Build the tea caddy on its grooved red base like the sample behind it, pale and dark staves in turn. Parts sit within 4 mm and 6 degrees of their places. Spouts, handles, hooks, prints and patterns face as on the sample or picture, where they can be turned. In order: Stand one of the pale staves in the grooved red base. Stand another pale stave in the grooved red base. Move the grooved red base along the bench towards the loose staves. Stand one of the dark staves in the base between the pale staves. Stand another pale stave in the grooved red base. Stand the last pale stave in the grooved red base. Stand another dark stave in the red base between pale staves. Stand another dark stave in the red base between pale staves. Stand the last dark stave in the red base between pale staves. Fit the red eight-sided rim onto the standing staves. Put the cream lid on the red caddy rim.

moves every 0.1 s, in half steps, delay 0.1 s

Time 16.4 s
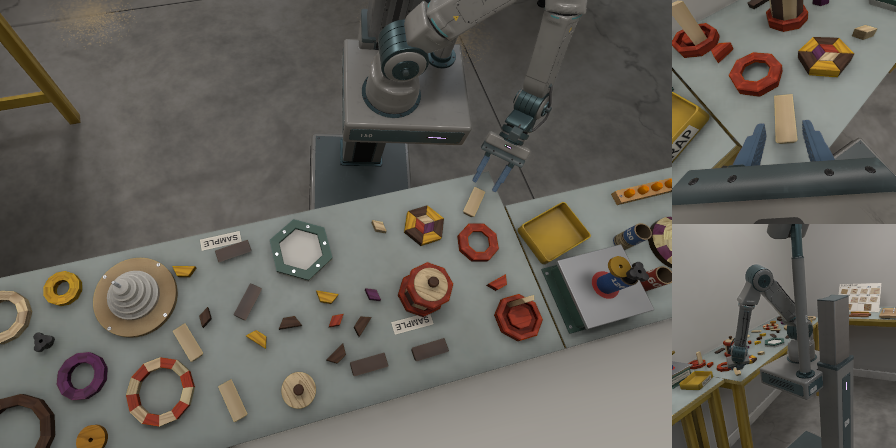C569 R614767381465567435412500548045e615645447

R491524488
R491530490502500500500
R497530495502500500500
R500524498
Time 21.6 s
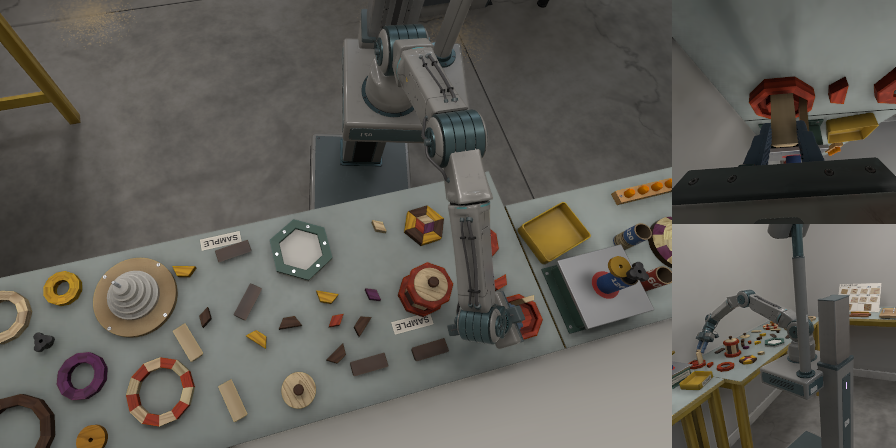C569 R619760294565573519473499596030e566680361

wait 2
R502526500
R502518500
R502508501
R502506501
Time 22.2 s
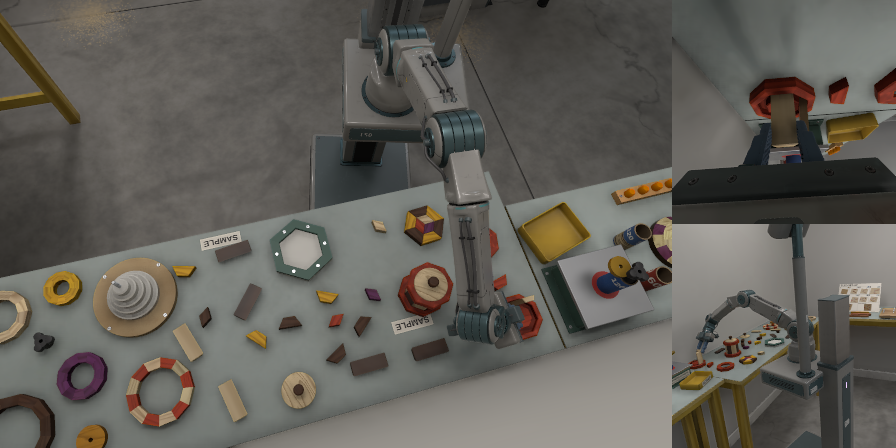C569 R619760294566573519473499596030e566680361

hold
hold
R500500500500500500500
hold
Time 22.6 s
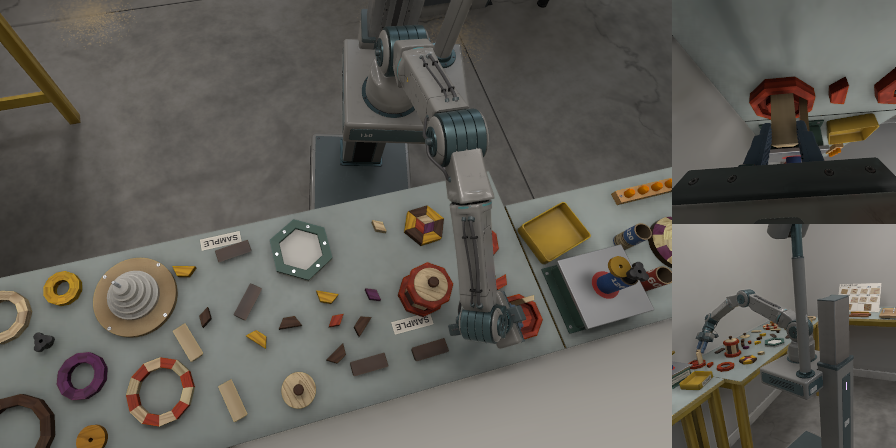C569 R619760294564574519473499596030e567679362

hold
hold
R500500500500500500515
hold
hold
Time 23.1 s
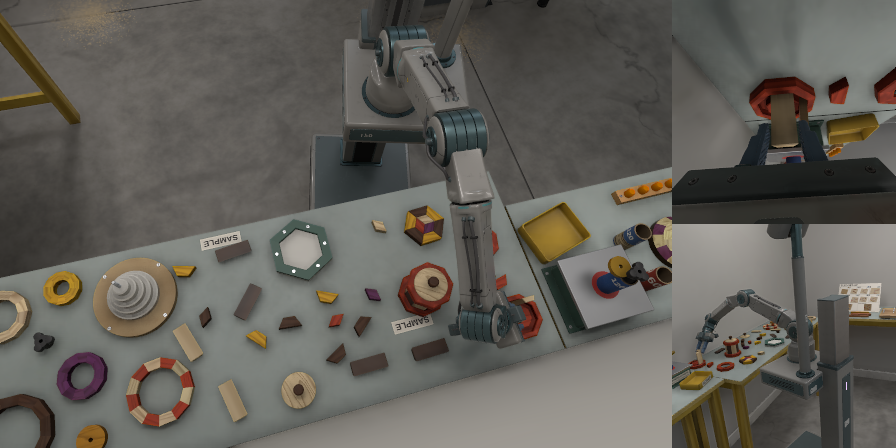C569 R619760294564574519473499596045e566679362

R491492498500500502500
R480480494
R491456498501506498500
R515434505502510491500
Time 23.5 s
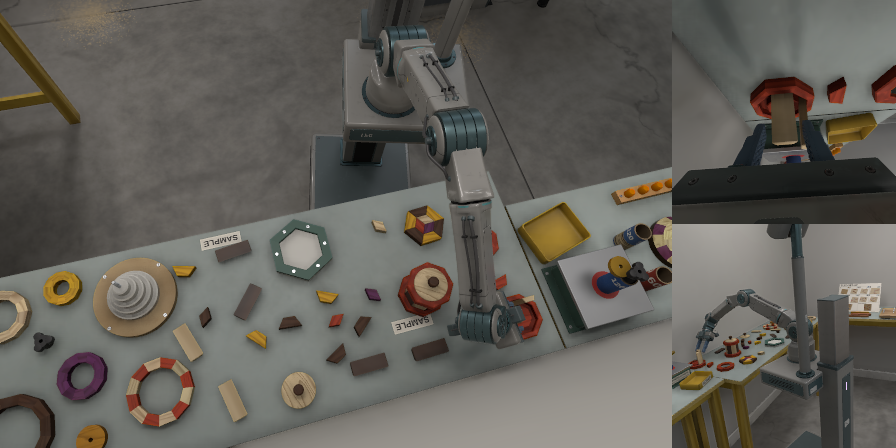C569 R617758294564575519473499596045e566678362

R547436516502504483500
R565456524503494479500
R556486518503492485500
R535506508503496493500
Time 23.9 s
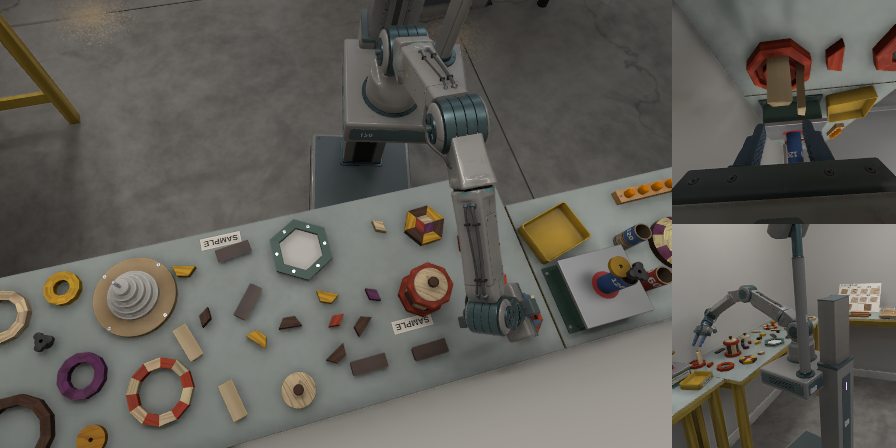C569 R625747296571567518475500597045e565673365

R515512503
hold
hold
hold
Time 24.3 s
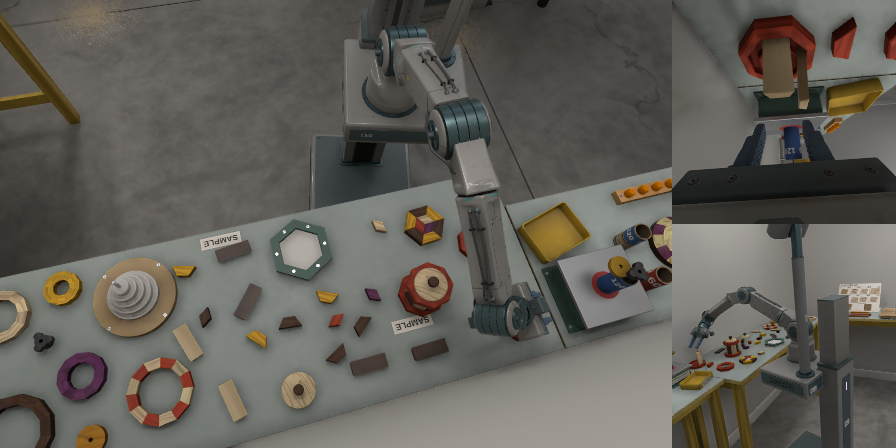C569 R630748297573565521474499596045e566675364

R500500500500500500462
hold
hold
hold
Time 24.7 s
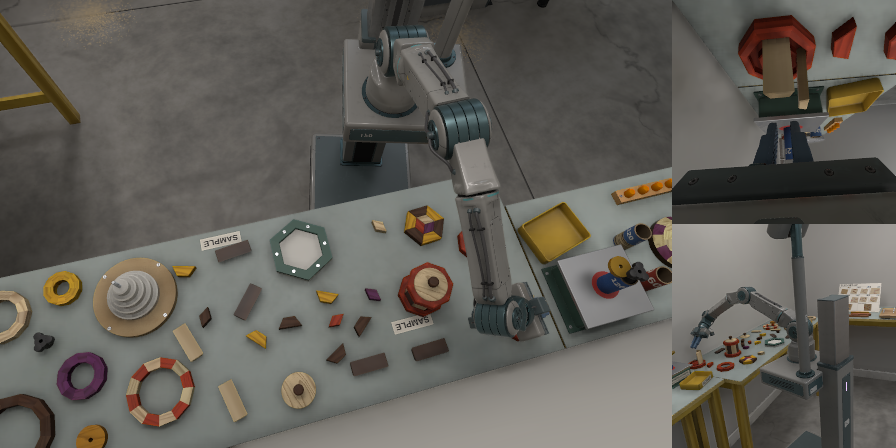C569 R630748297573565521474499596005e566675364

R500502500
R500508500
R500516500
R500526500
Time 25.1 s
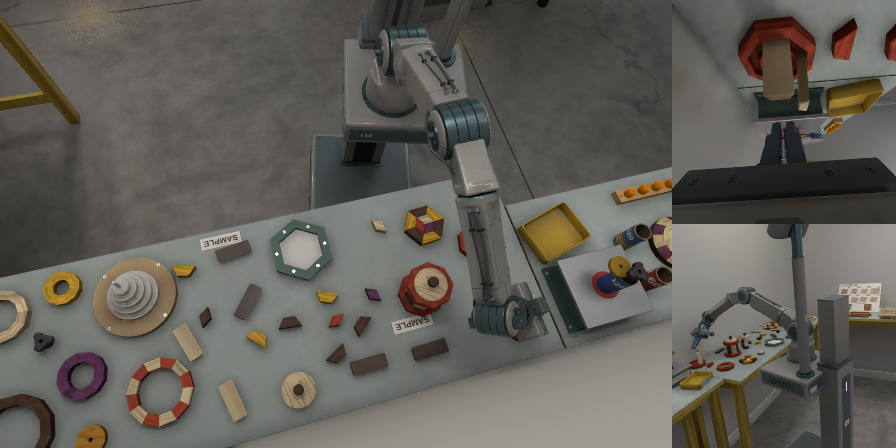C569 R630749297573565521474499596005e566675364

R500530500
R500526500
R500516500
R500506500
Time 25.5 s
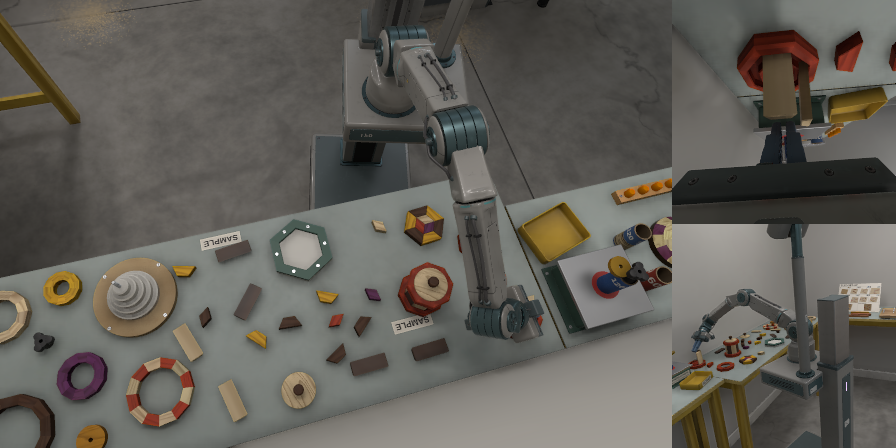C569 R630754297573565521474499596005e566678362

hold
R500500500
hold
R500500500500500500528
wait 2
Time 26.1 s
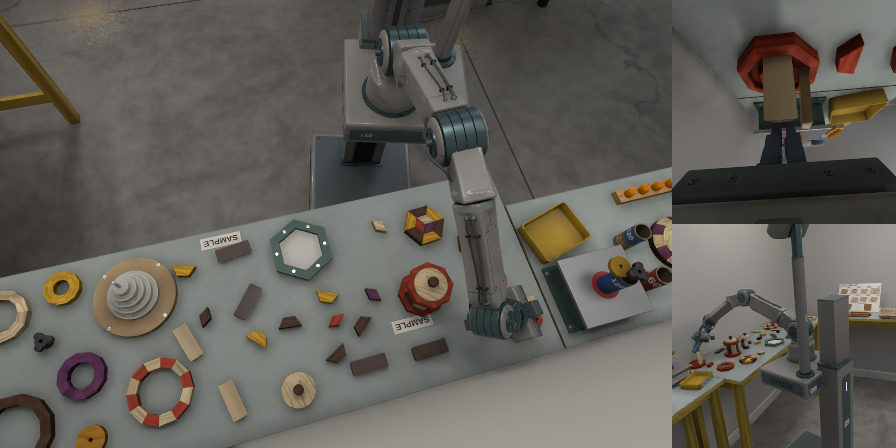C569 R630755297573565521474499596011e566679362

hold
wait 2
R500500500500500500489
hold
hold
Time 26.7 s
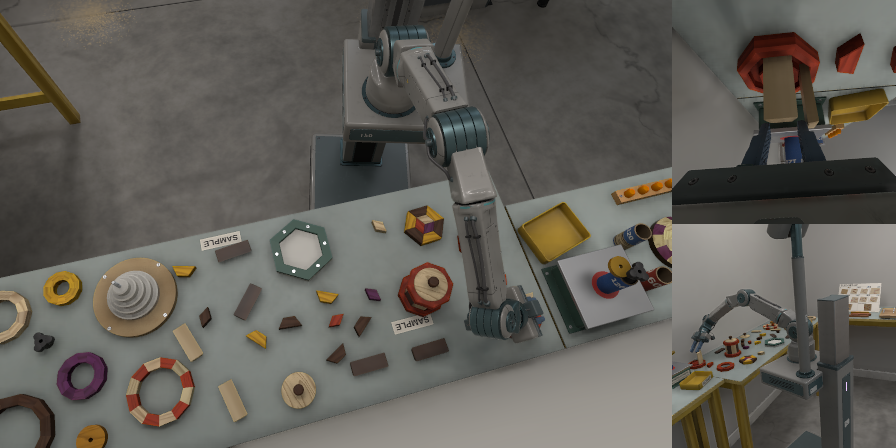C569 R630755297573565521474499596031e566679362

hold
R500492500
R500474500
R500464500
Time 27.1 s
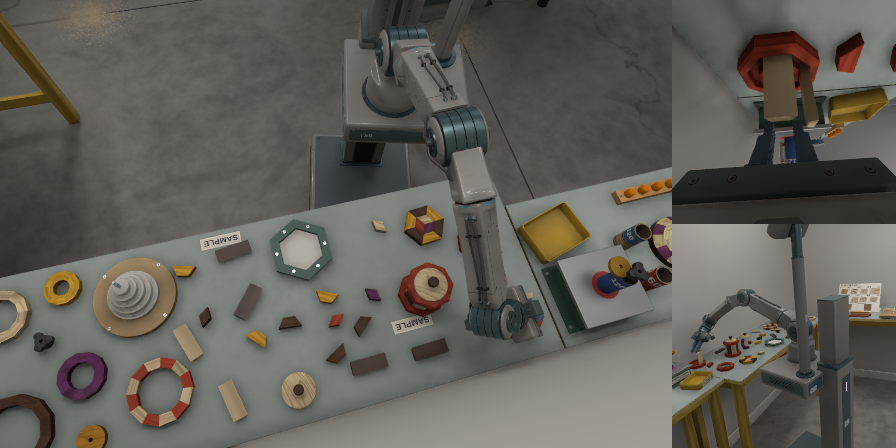C569 R630754297573565521474499596022e566679362

hold
R500494500
hold
hold
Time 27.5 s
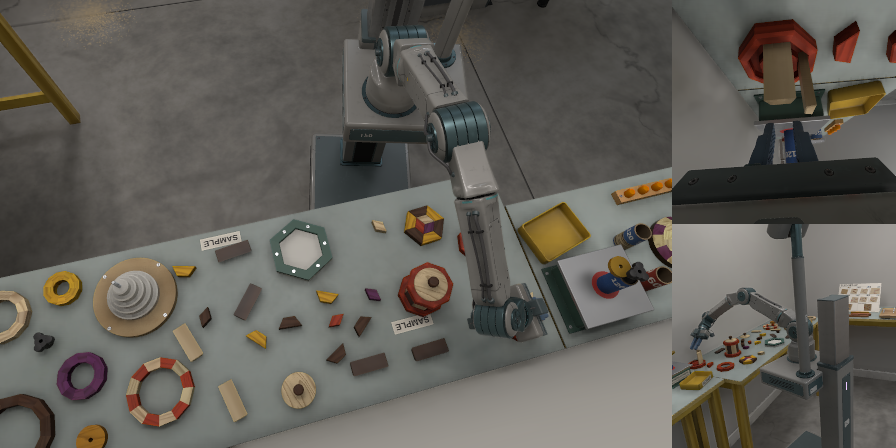C569 R630750297573565521474499596022e566676363

R497508507498500500540
R494520510497496503540e507496504
R494524510482486512540
R496522507467474524540
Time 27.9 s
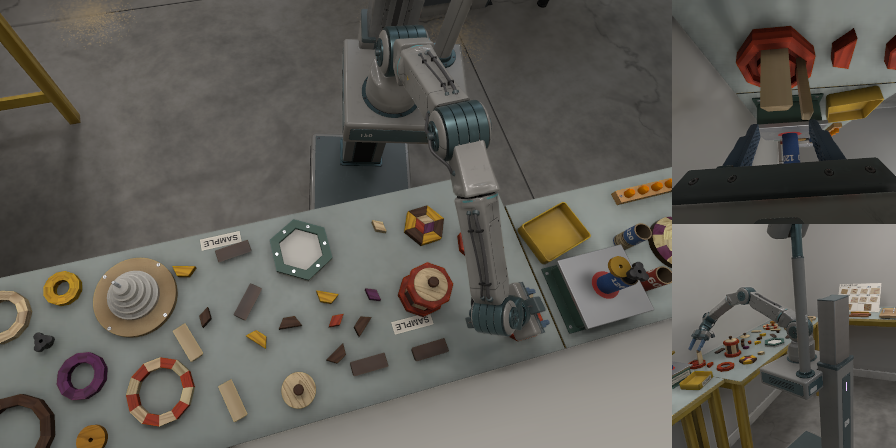C569 R629753298571567520472501596062e567676364

R494522508454462533539
R495520505448456539500
R495518503443454538500
R497514503441452537500
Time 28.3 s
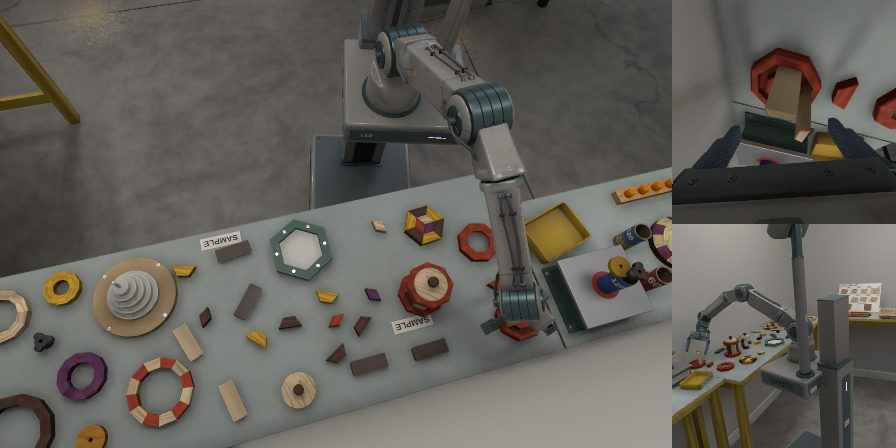C569 R628757300548587511444521580109e574670368

R496514501438454535500
R498514499438454533500
R500514498436456532500
R500514498435456530500
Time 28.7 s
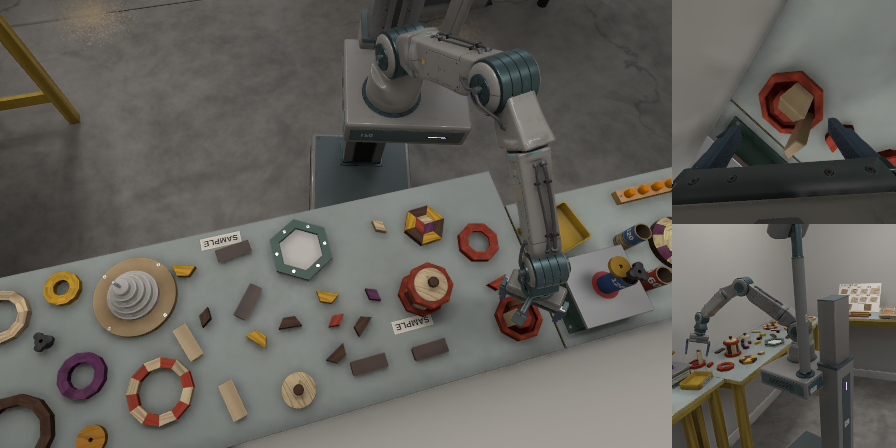C569 R628760300527595483416532543109e582660378

R500512498435458530500
R499512496433460528500
R501512498433462528500
R503512497436464525500
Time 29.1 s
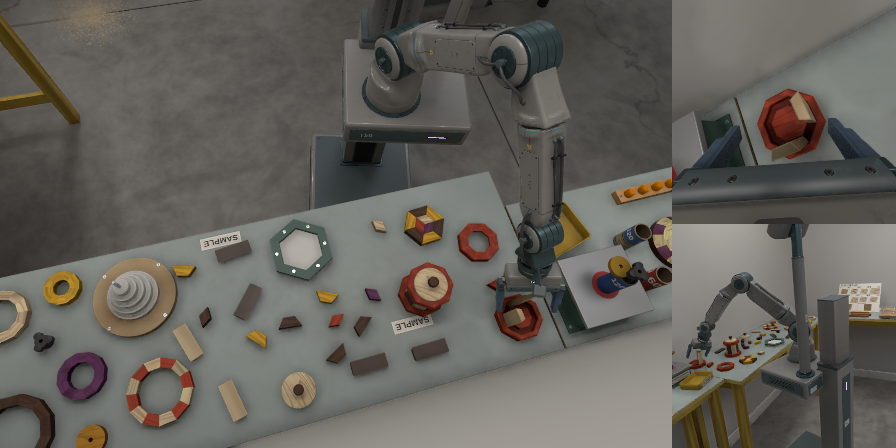C569 R627763299519582446403523501109e591654389

R505510497446468523500
R501512496455476519500e593546538
R501510496468484512500e570542527
R503508495481492507500
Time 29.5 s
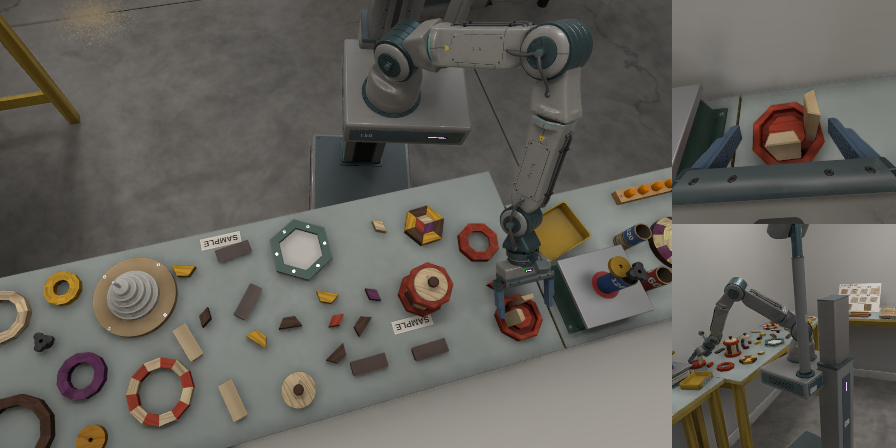C569 R628765299521561424403503475109e610659398

R499504494
R498502499498500500500
hold
hold
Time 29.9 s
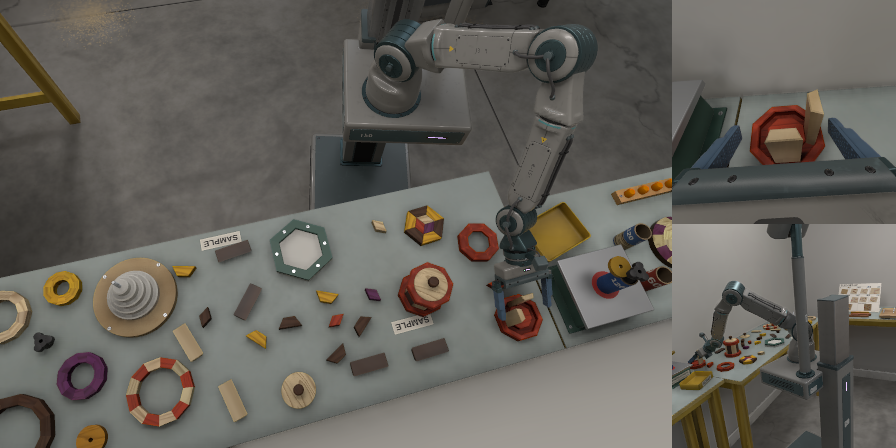C569 R628766298522558421404500473109e615663399

R501502498
R501506496
R500512492
R499518488498502500500
R502520489
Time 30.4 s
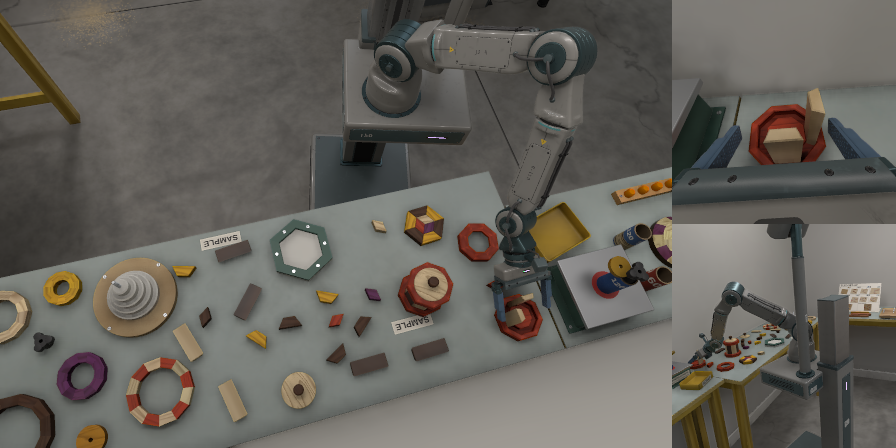C569 R628768297522558421404500473109e615664398

R503524493
R500522498500500498500
R498524500
R500518500
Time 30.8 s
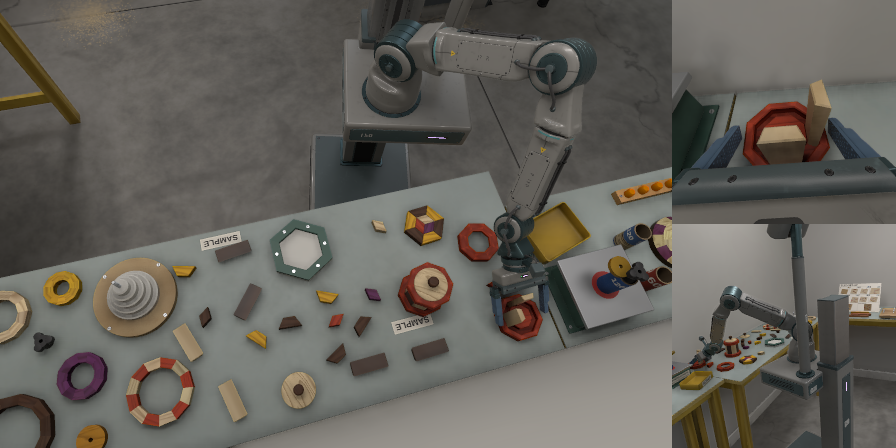C569 R628772296521557421404500474109e618669397

R502510500
R500504500
R498502500
hold
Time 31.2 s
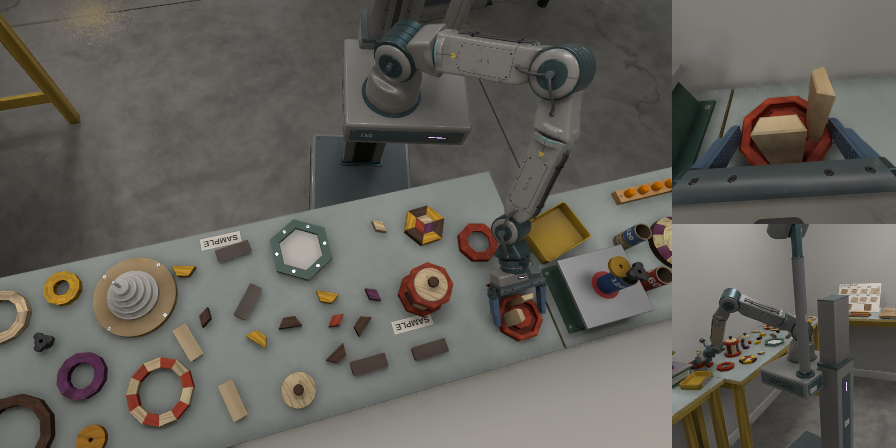C569 R628775296522557421404500474109e619671396

hold
R500500500500500500482
hold
hold
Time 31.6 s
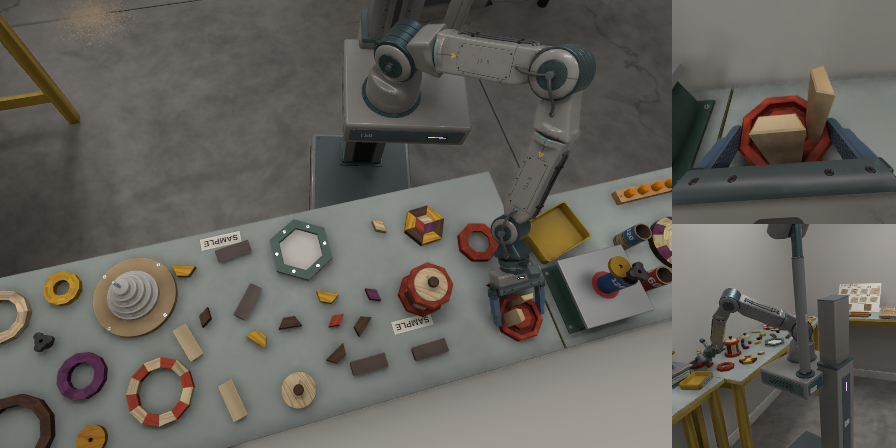C569 R628775296522557421404500474105e619671396

hold
R500498500
R499488502
R495472503
R484448510
R469428516500502500500
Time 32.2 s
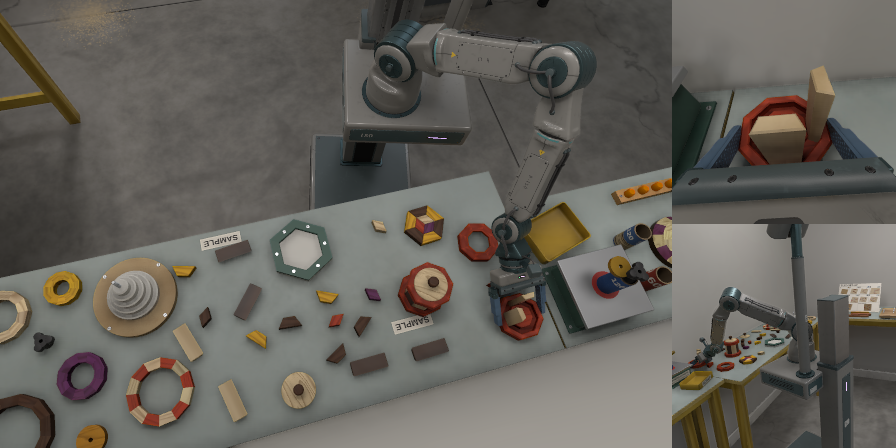C569 R628773296522557421404500474105e618669397

R450416524500508498500
R435412530497514497500
R424416534497520495500e477440561
R414424535497526495500e484450561
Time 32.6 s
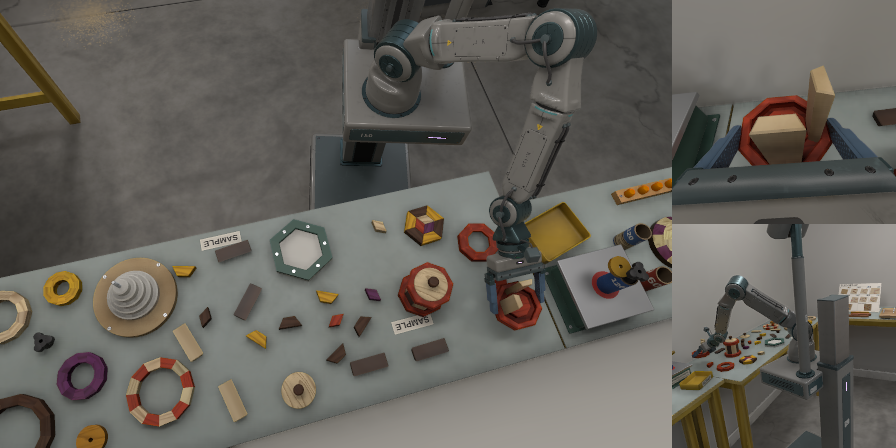C569 R619757301518556419402501478105e611655404

R405434535497532495500e483456557
R398444536496534493500
R392454538496536493500
R388464539499538496500
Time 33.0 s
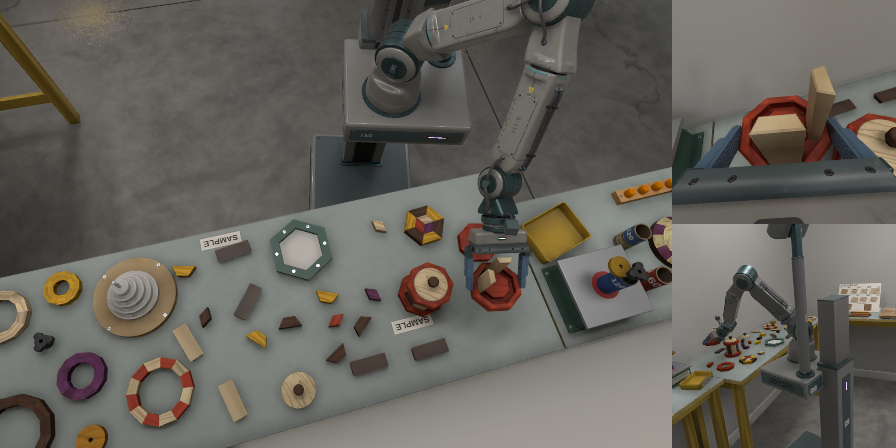C569 R600742308504554416400505499105e606645416

R385476537501540498500
R384486538501540498500
R382498538502542500500
R380510539504544501500e524518498
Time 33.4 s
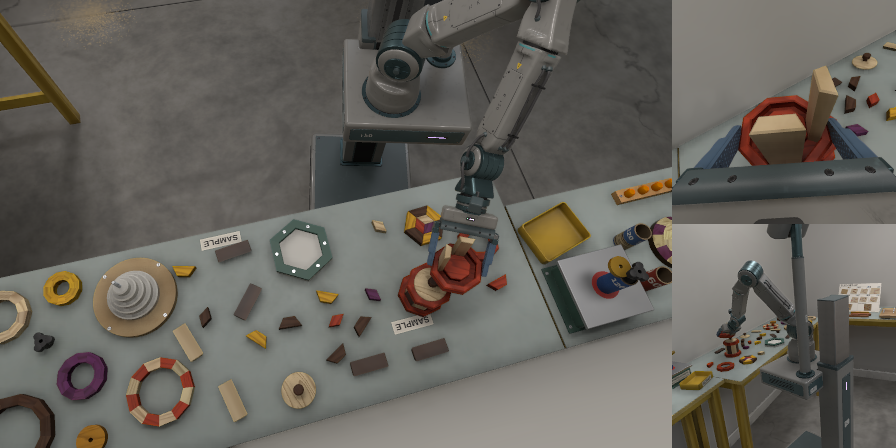C569 R576737316482554418404508526105e605642423

R384524540504544501500
R384536540505546503500
R392550540507546504500
R402562539508546506500
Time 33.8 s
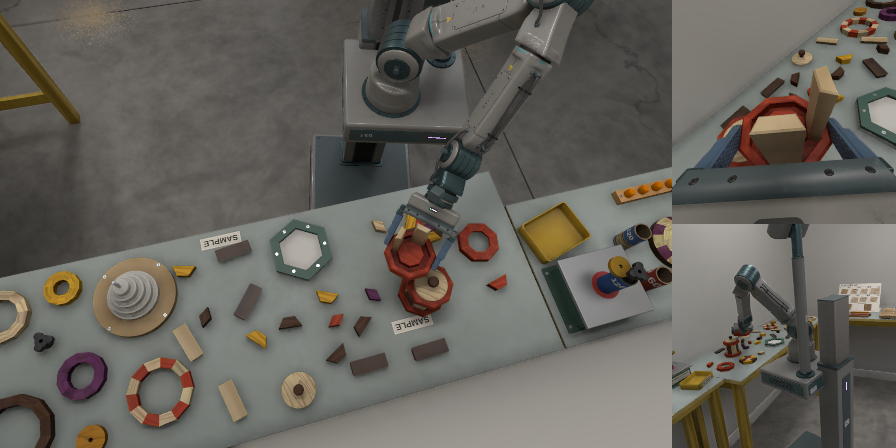C569 R548742326454557431419506559105e614651418

R414576537506540507500
R430582533505530505500
R450578524503518503500
R469566518502510501500e497544445
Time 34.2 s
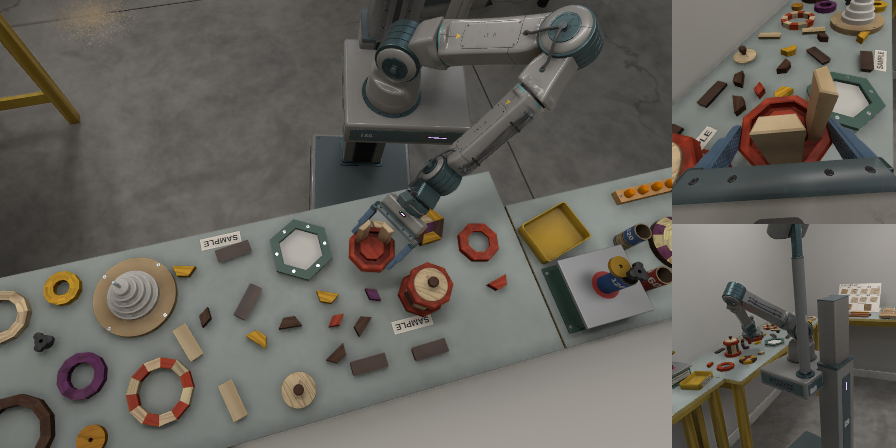C569 R533756333438557447435501576105e621665406

R486548510
R495530505500502500500
R499514502
hold
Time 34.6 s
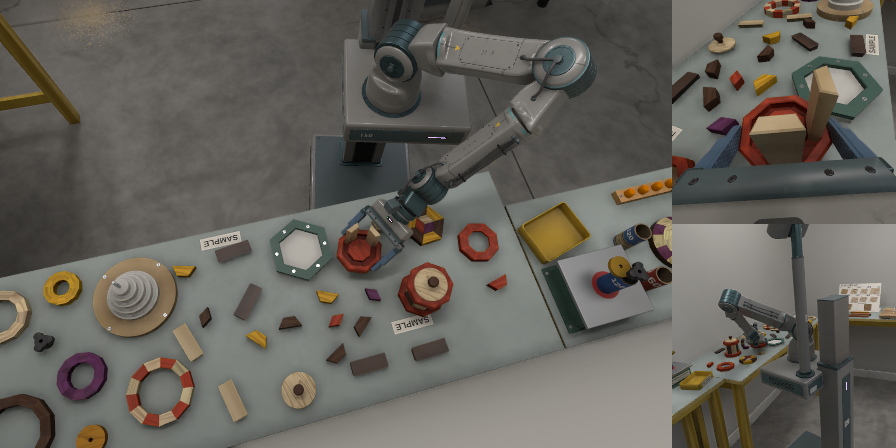C569 R529767335435557450439500579105e621672398

hold
hold
hold
R500502500
R502508500
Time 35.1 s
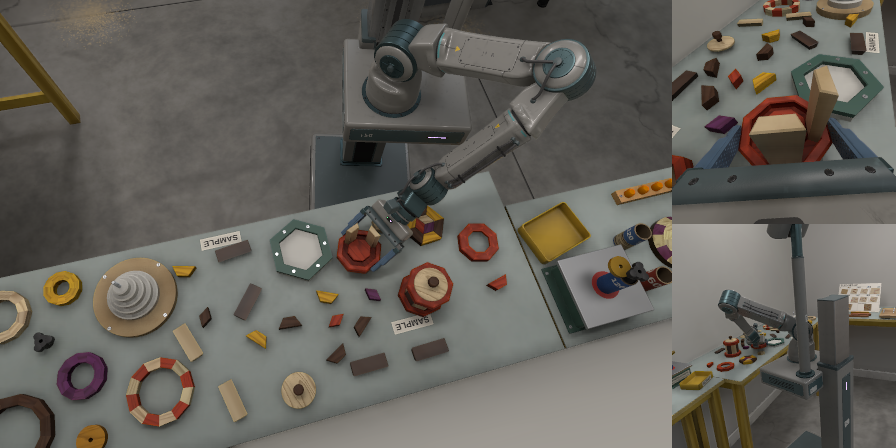C569 R529768335435557450439500579105e621672398

R502518500
R502524500
R500526500
R500526500
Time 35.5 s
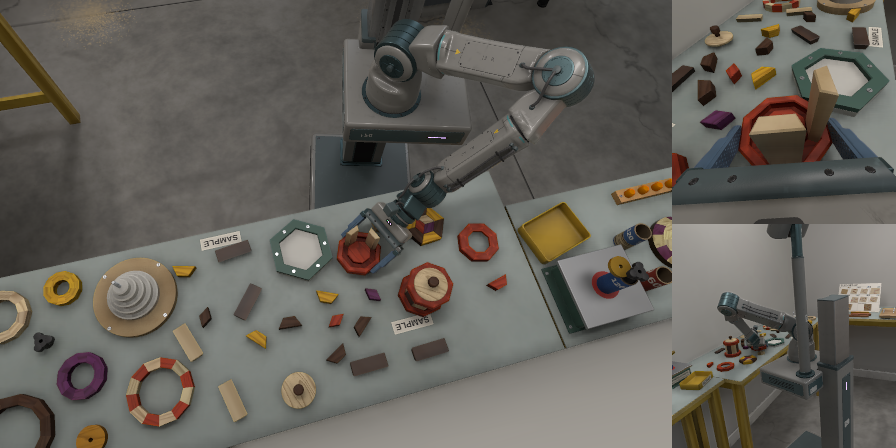C569 R529772335435557450439500579105e622675396

R500520500
R500514500
hold
hold
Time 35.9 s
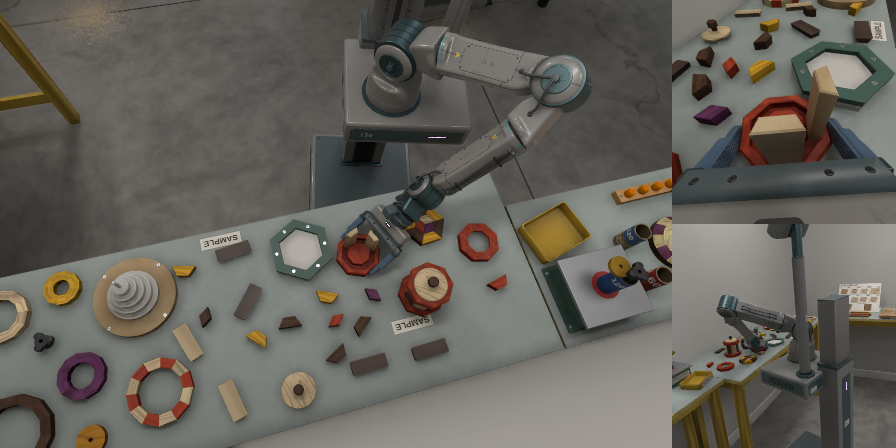C569 R529775335434557450439500579105e622678394

R500500498
hold
hold
hold
hold
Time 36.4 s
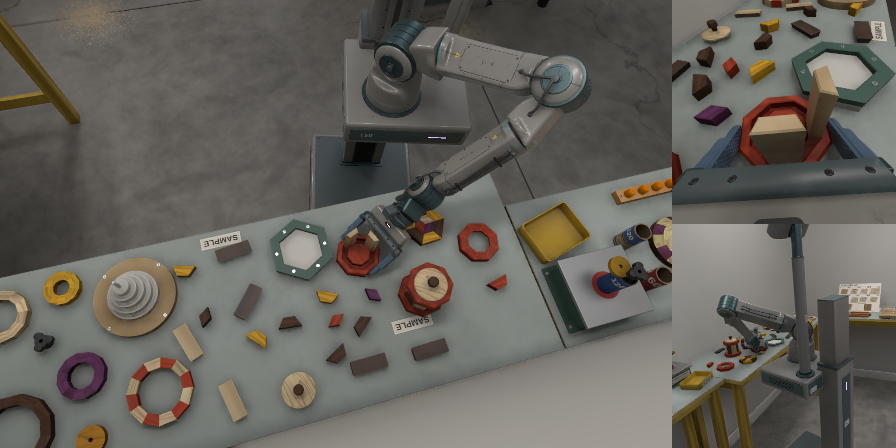C569 R529775335434557450439500579105e622678394

hold
hold
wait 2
R500500500500500500510
hold
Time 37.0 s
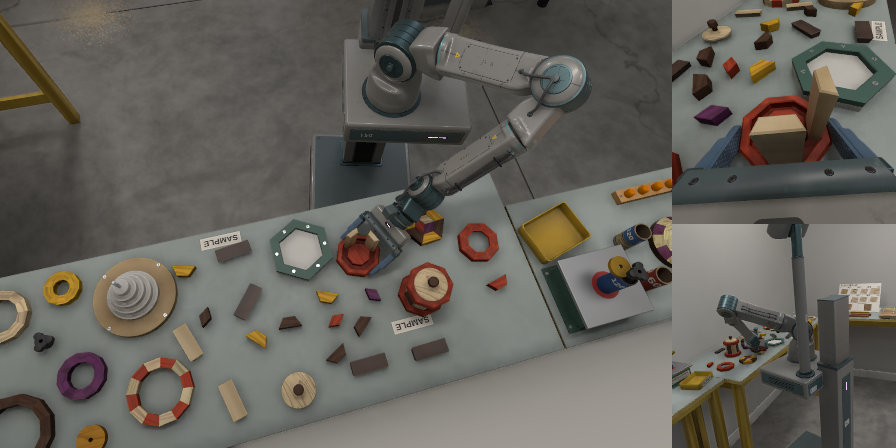C569 R529775335435557450439500579105e622678394

R500498502
R505486505
R515470513
R530444524
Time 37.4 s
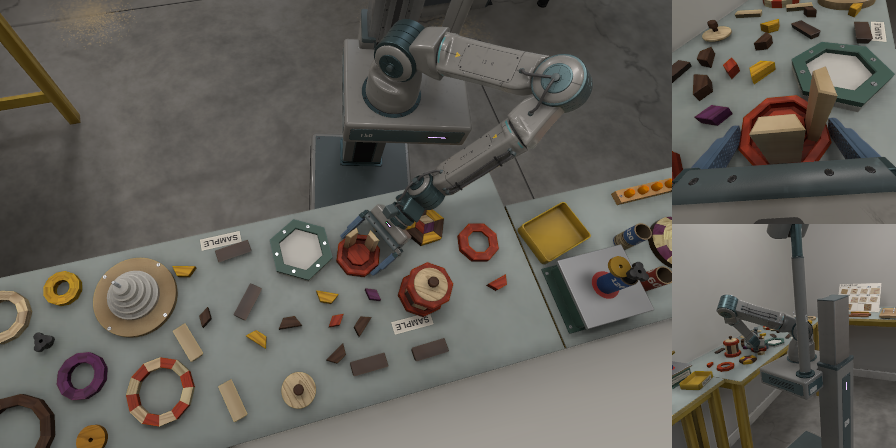C569 R530774335434557450439500579110e622678395

R540424532497502497500
R537430528484514485500
R525450519469528472500
R512470507454542463500
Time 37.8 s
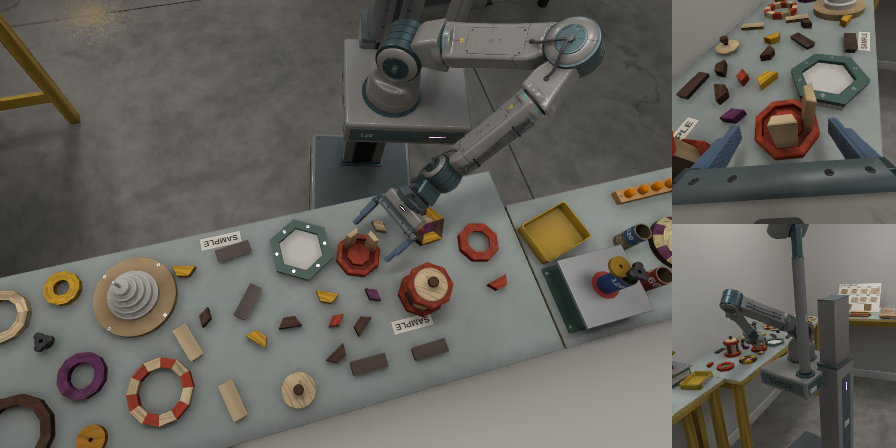C569 R537760341435557450442506581110e627669411

R505480503447548457500
R502486501444550454500
R500488502443552452500e469462501
R500490500446552453500e467462500
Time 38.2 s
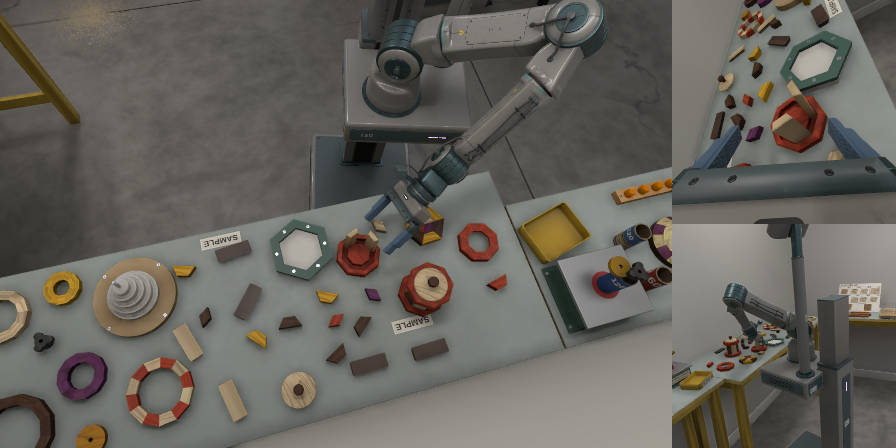C569 R539755342436558449478549584110e625663416

R500490500446552453500e465462498
R500490500446552453500e460460497
R498490500446554453500e456458496
R498490499446554453500e452460497
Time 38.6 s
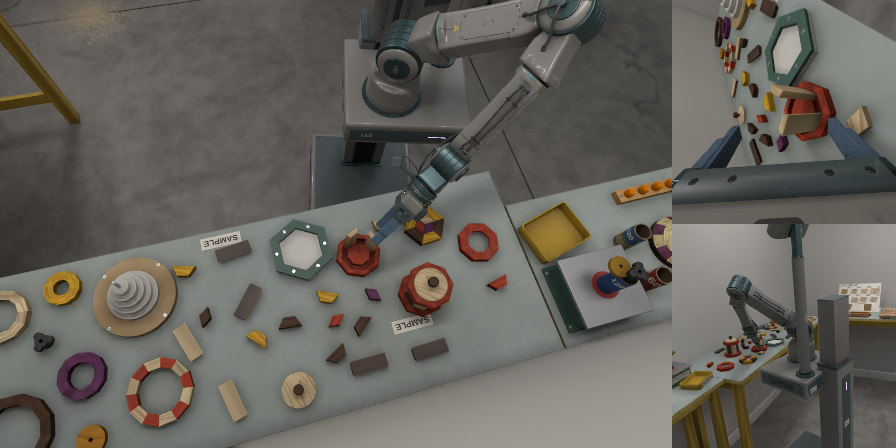C569 R539753342437559450529578556110e618655416

R498490499446554453500e454462496
R500490498446552453500e456466498
R499490496446554453500e461470499
R497490497446554453500
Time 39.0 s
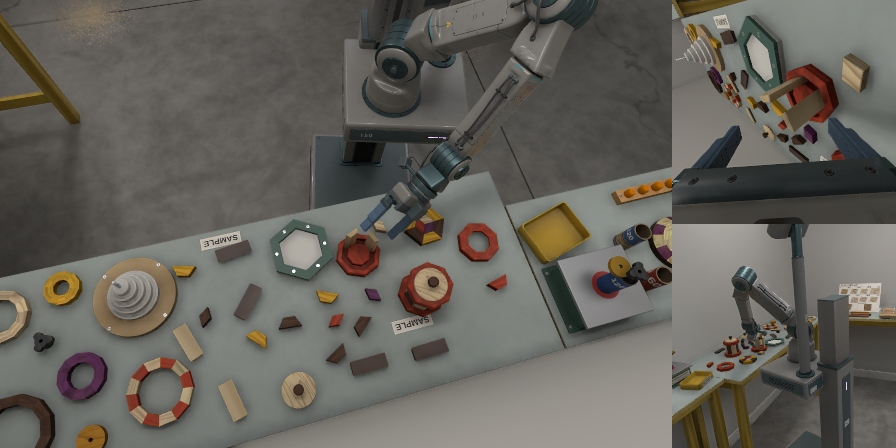C569 R539751342438561450568573505110e608647415

R495490497446556455500
R498490499448556455500
R497490497446556455500
R497490497446554455500
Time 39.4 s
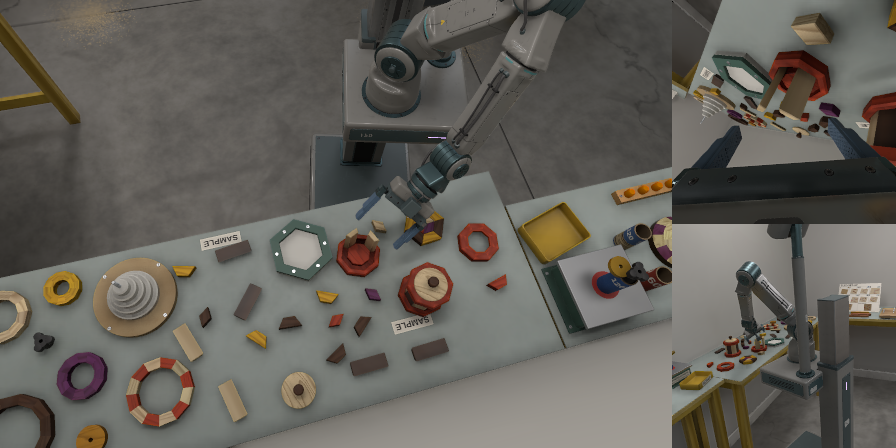C569 R538749341438562451577534446110e600641415

R495492497446554455500
R495492497446556455500
R495492497446558455500
R497490497446558455500
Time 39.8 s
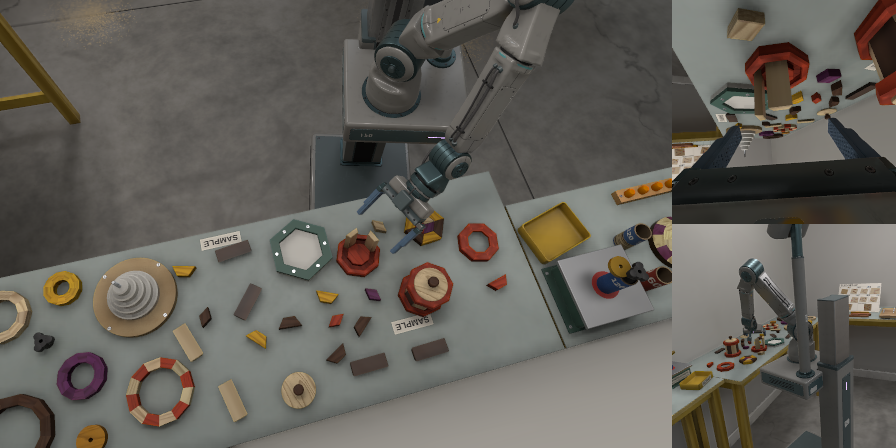C569 R537747340439562451556491418110e597639416

R496490499445556458500
R495492497445556458500
R495492497445556458500e499498502
R495492497444556456500e500498502
